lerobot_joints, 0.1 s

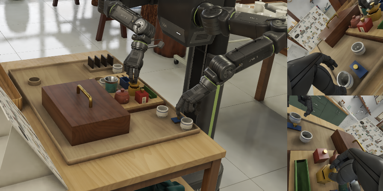R joints 89 -6 -95 92 55 -67 67, 427 217 891, 0 0 -100, 77 64 0, 7, tips 12 29 104, 20 48 106, 6 50 105, -8 35 47, -18 35 43. L joints 64 113 -83 116 99 -34 -12, 360 486 872, 0 0 -100, -98 19 0, 52, tips 12 -7 104, 20 -71 105, 5 -71 105, -9 -34 56, -18 -34 49. Torso joints 643. Base. Camera 1219 1521 1614, -48 -75 -46, -86 50 9
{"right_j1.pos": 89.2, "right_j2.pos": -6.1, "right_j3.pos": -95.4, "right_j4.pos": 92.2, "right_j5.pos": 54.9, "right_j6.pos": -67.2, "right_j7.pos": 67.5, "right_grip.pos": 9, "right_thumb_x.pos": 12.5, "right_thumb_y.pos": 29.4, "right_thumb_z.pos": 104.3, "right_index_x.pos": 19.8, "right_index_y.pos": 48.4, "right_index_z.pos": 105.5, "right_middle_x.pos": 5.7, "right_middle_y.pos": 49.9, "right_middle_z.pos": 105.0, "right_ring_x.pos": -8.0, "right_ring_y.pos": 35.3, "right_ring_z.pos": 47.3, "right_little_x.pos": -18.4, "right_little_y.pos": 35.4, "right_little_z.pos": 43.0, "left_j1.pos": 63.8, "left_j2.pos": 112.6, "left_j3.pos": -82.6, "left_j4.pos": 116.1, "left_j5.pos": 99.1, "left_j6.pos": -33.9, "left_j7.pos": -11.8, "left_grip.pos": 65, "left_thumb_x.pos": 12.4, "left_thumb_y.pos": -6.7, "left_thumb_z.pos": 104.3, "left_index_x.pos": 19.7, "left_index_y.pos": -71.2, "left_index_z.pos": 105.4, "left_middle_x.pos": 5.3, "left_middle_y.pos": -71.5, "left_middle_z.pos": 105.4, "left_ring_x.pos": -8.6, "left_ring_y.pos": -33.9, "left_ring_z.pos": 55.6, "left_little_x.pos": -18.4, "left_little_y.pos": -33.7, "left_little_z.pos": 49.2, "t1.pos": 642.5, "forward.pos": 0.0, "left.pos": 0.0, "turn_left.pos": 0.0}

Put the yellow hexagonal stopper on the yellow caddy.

{"right_j1.pos": 89.1, "right_j2.pos": -6.7, "right_j3.pos": -95.5, "right_j4.pos": 91.6, "right_j5.pos": 54.8, "right_j6.pos": -67.6, "right_j7.pos": 68.1, "right_grip.pos": 0, "right_thumb_x.pos": 13.6, "right_thumb_y.pos": 37.3, "right_thumb_z.pos": 101.5, "right_index_x.pos": 18.9, "right_index_y.pos": 44.0, "right_index_z.pos": 104.1, "right_middle_x.pos": 5.4, "right_middle_y.pos": 45.4, "right_middle_z.pos": 103.2, "right_ring_x.pos": -8.0, "right_ring_y.pos": 35.4, "right_ring_z.pos": 47.1, "right_little_x.pos": -18.2, "right_little_y.pos": 35.5, "right_little_z.pos": 43.1, "left_j1.pos": 63.8, "left_j2.pos": 112.6, "left_j3.pos": -82.6, "left_j4.pos": 116.1, "left_j5.pos": 99.2, "left_j6.pos": -33.9, "left_j7.pos": -11.8, "left_grip.pos": 64, "left_thumb_x.pos": 12.4, "left_thumb_y.pos": -6.6, "left_thumb_z.pos": 104.3, "left_index_x.pos": 19.7, "left_index_y.pos": -71.2, "left_index_z.pos": 105.4, "left_middle_x.pos": 5.2, "left_middle_y.pos": -71.6, "left_middle_z.pos": 105.5, "left_ring_x.pos": -8.6, "left_ring_y.pos": -33.9, "left_ring_z.pos": 55.7, "left_little_x.pos": -18.1, "left_little_y.pos": -33.8, "left_little_z.pos": 48.4, "t1.pos": 642.5, "forward.pos": 0.0, "left.pos": 0.2, "turn_left.pos": 0.0}
